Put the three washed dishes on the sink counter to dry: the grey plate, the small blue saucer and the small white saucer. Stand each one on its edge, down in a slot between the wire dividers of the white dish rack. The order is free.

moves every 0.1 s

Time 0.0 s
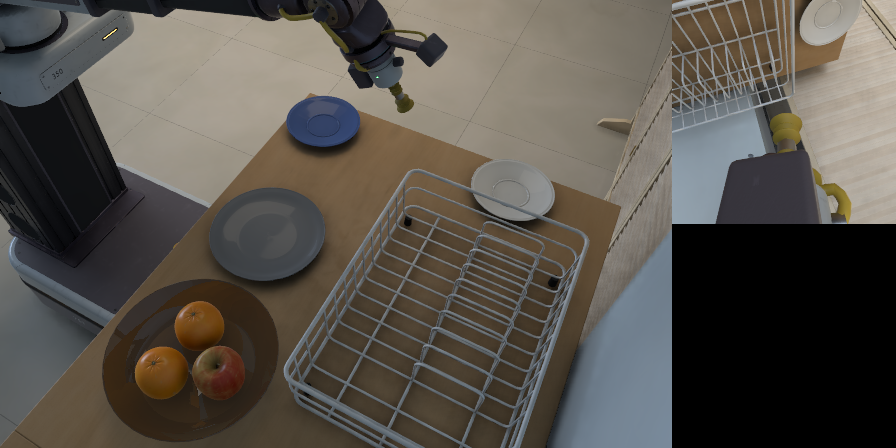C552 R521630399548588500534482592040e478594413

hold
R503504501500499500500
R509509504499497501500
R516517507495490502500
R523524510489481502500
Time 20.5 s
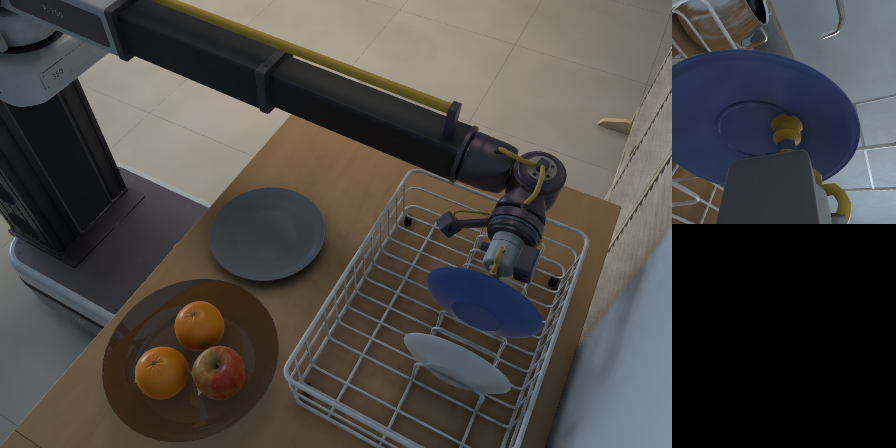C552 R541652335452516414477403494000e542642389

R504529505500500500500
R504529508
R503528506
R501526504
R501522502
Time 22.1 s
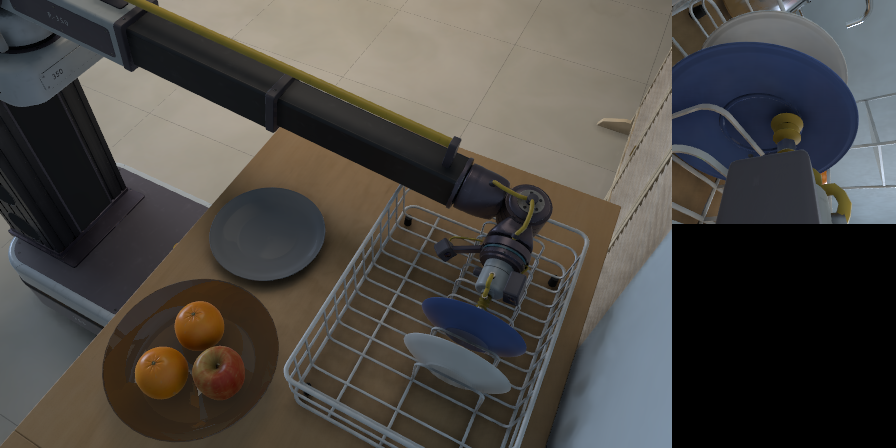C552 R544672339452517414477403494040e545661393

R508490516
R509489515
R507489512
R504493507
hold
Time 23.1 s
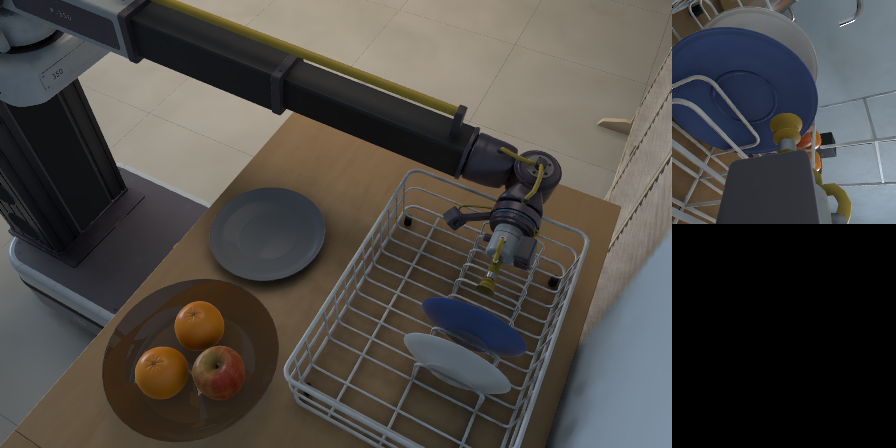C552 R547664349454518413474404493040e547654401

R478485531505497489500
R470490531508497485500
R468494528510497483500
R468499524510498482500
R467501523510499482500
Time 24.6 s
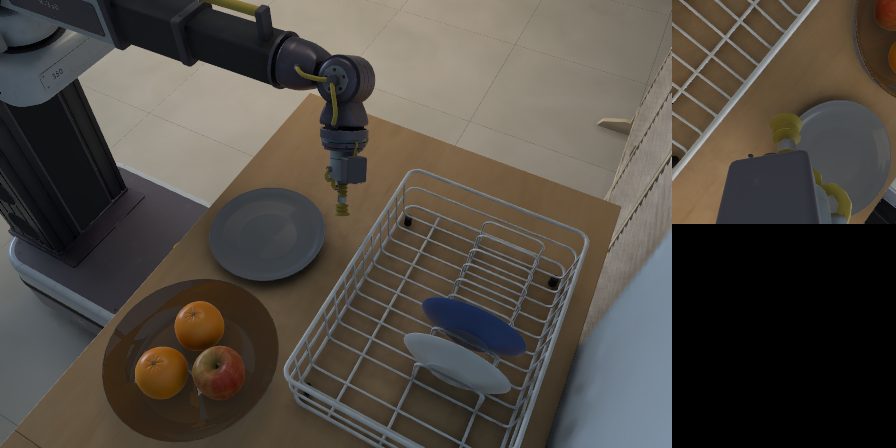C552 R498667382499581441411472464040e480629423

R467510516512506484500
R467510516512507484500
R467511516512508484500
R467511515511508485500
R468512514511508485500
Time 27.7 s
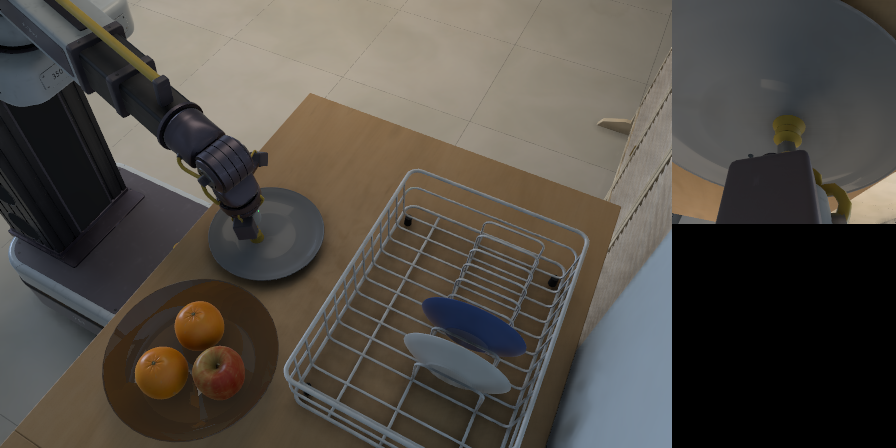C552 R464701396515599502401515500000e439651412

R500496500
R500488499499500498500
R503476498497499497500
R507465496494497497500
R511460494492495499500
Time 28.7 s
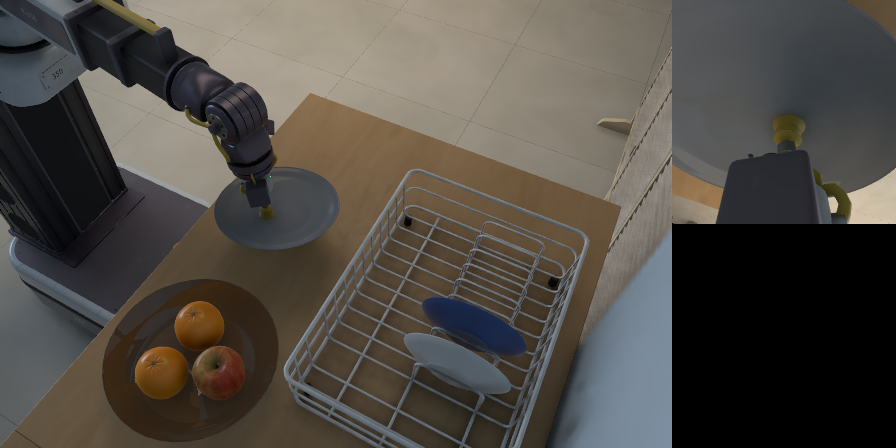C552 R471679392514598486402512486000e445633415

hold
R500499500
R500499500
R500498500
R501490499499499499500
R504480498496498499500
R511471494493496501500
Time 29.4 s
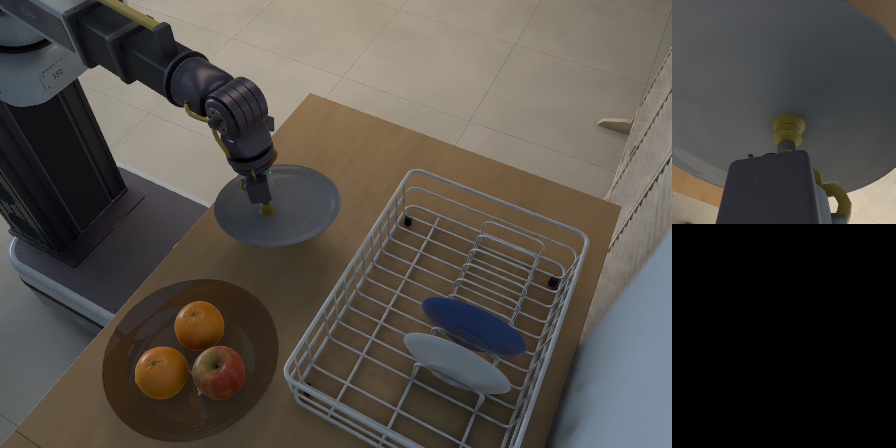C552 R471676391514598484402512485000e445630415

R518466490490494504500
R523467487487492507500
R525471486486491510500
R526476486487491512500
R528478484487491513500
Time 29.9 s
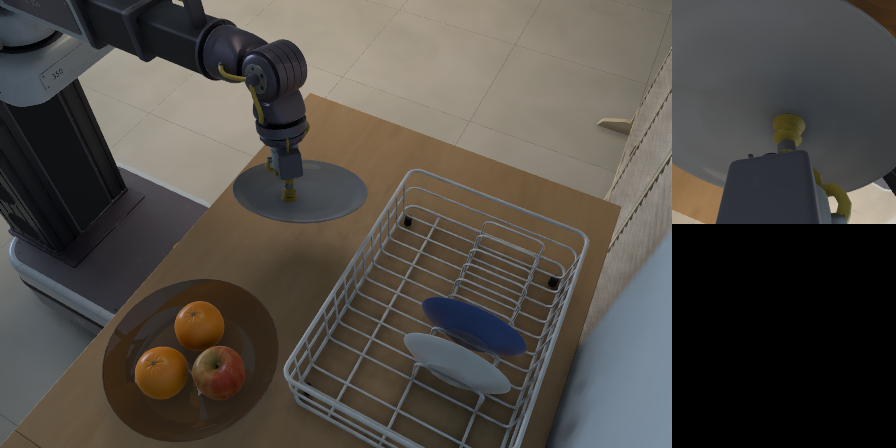C552 R482661385505594465404494471000e460619417

R529480484487491513500
R530482483487492513500
R530483483488493514500
R531483482488493515500
R532485482488494515500
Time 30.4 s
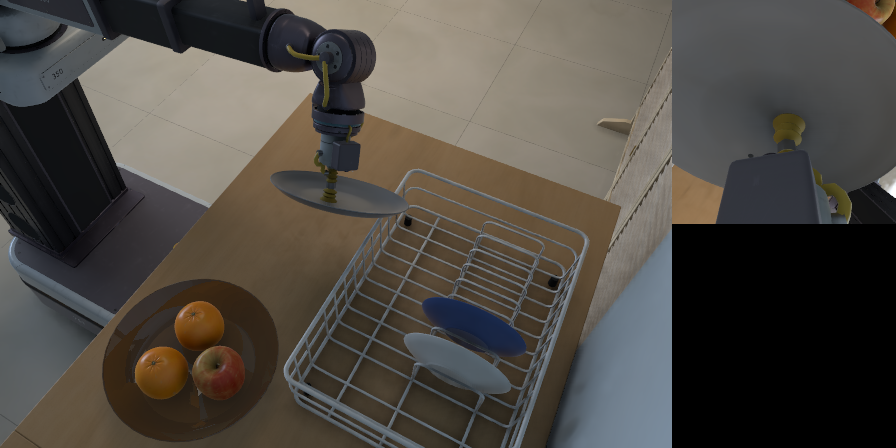C552 R496653377490584447413467463000e482615416

R533486482488494515500
R532487482489495516500
R532487482489495516500
R533489481489496516500
R533489481489497516500
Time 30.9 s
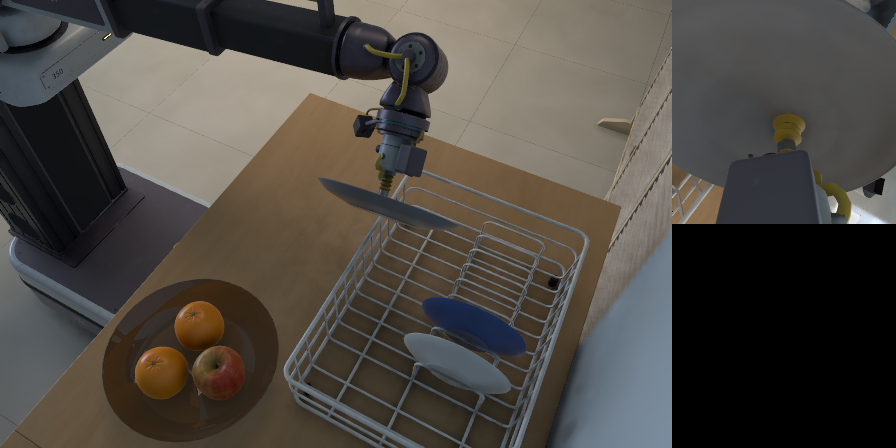C552 R514646367473565429432435466000e505617414

R534490481489498517500
R534491481489498517500
R534493480490498517500
R534493481490499517500
R537495479490499517500
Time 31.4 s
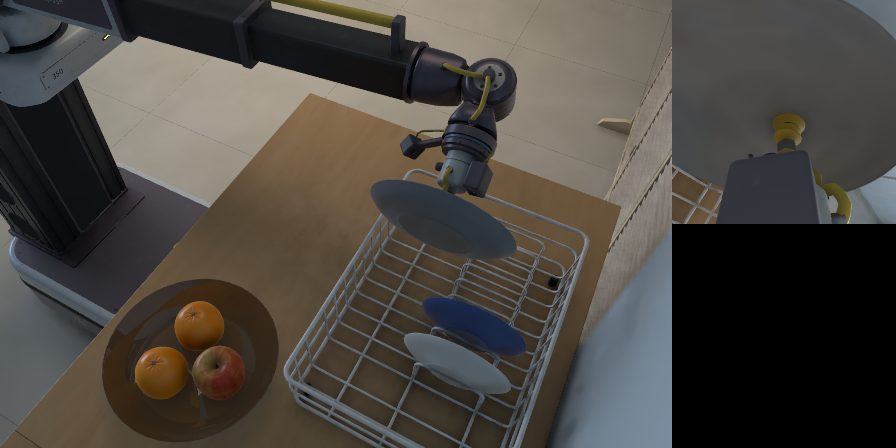C552 R531642357460541418456413478000e528624408

R539498478491499516500
R537504479494500512500
R530509482497500507500
R519519490499500503500
R509525498
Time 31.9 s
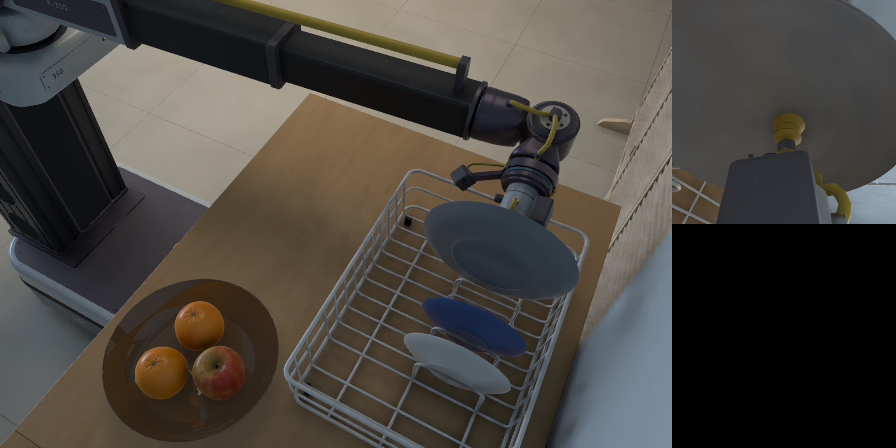C552 R547646348454525415473405487000e547634400

R504528505500500500500
R503529507
R503528506
R502525505
R501522503
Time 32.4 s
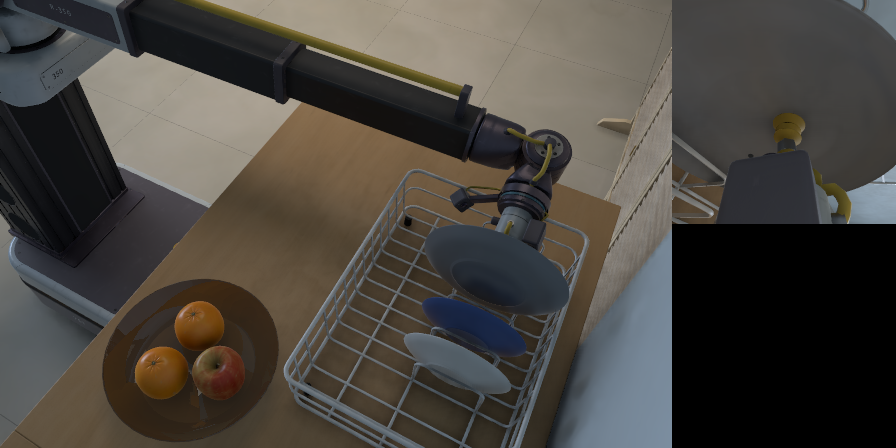C552 R549660350454524415473404487000e549647403

R501518502
R501513502
R500510502501500500500
R500506501
hold
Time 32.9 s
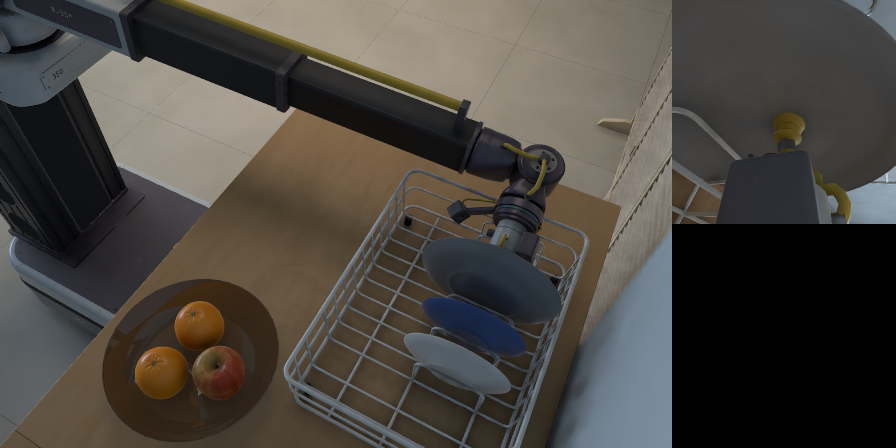C552 R549668351454524415473404487000e549654403

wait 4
R499498501
hold
hold
hold
R501499501500500500530
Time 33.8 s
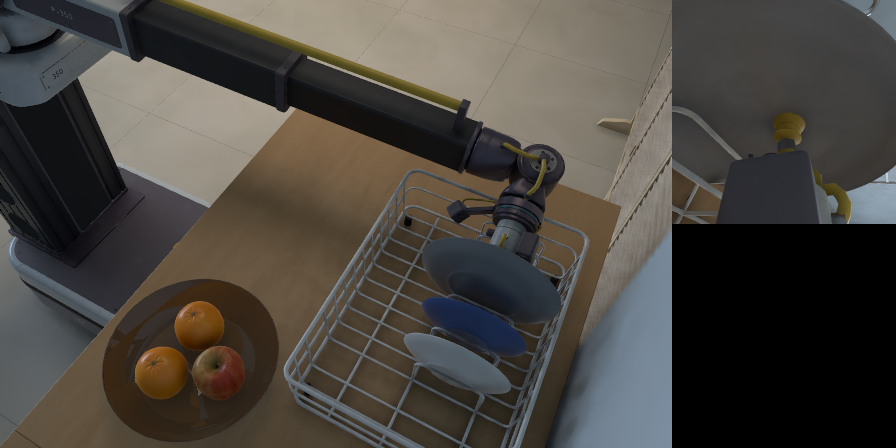C552 R549667351454524415473404487000e549654403

R501499502
R503498505
R505495510
R509491517501500499500
R512486523503500499500
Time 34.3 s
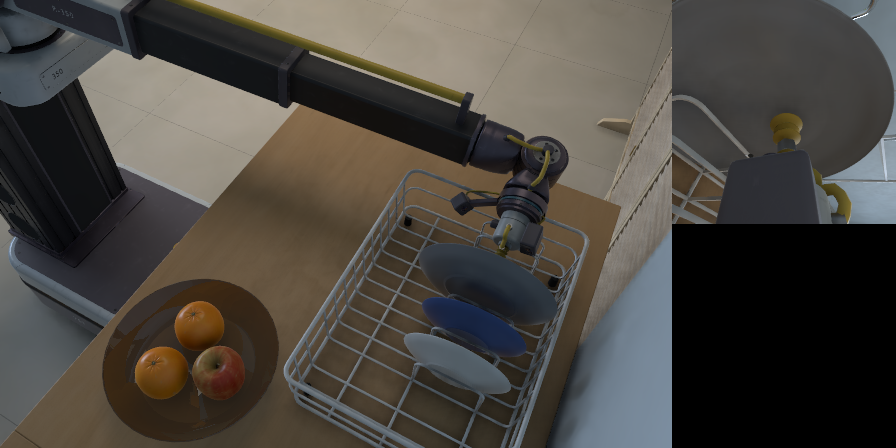C552 R551665355454525415473405487040e551652407

R514476526507500496500
R514466526512500494500
R512458522515500492500
R509455518516500492500
R506455512515500492500
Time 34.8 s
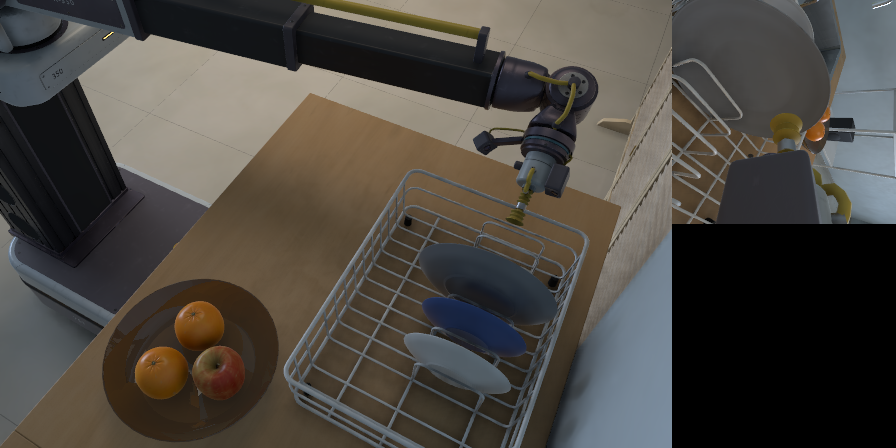C552 R558649367458545422464412469040e555628414

R504458508513500493500
R502466505509500495500
R502476503505500497500
R501487501
R500495500
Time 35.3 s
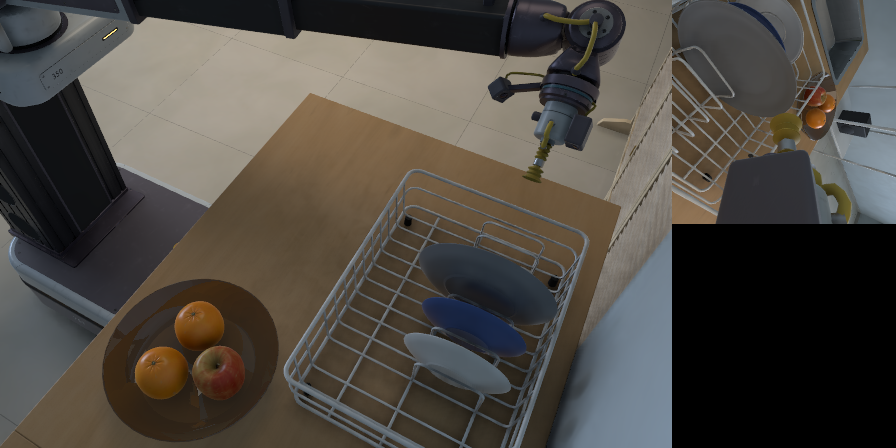C552 R559633369462559429457421457040e555608414

hold
hold
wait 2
R500501499
hold
hold
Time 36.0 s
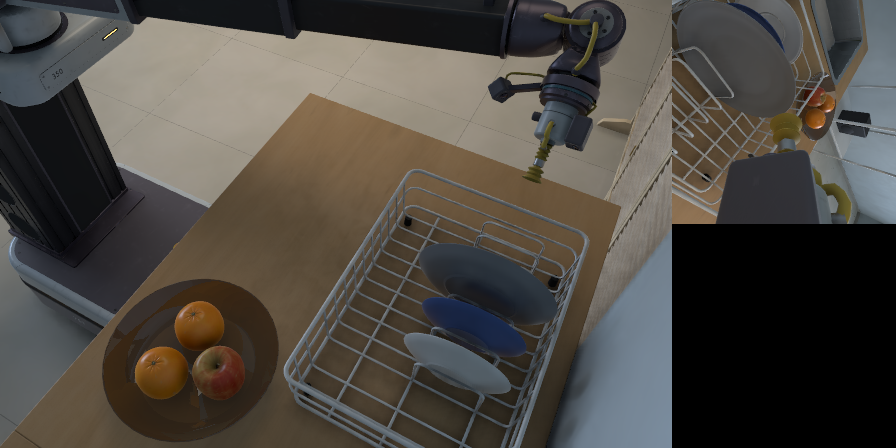C552 R559633369462559429457420457040e555608413

hold
hold
hold
hold
hold
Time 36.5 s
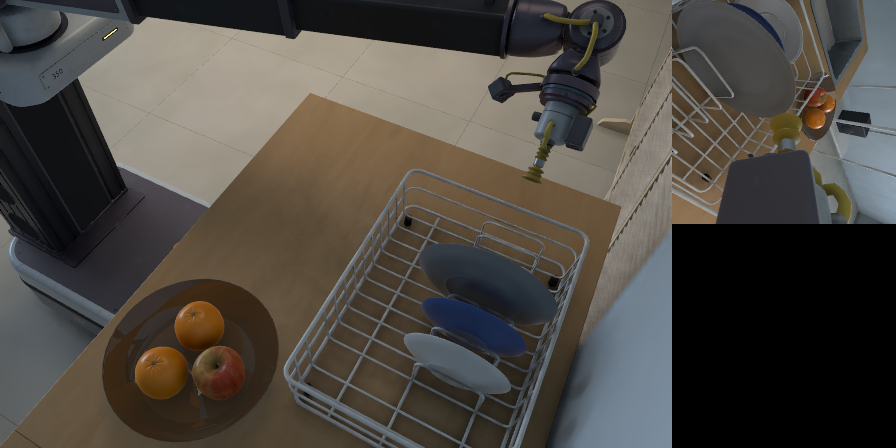C552 R559633369462559429457420457040e555608413

hold
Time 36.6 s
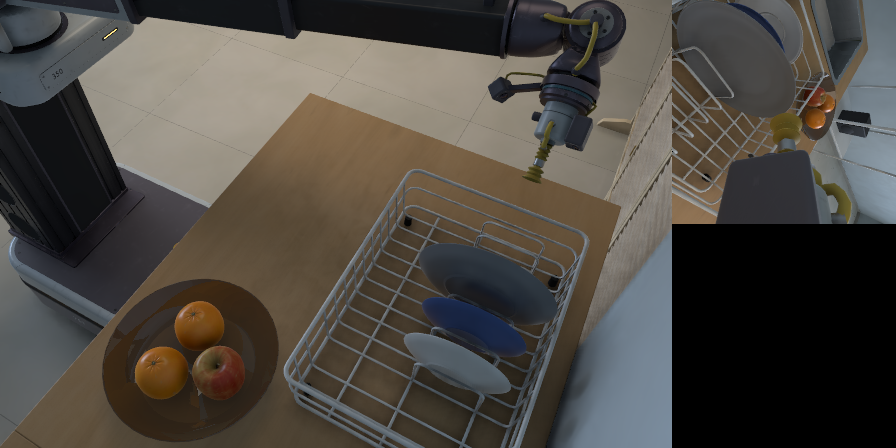C552 R559633369462559429457420457040e555608413

hold
R500500500
done
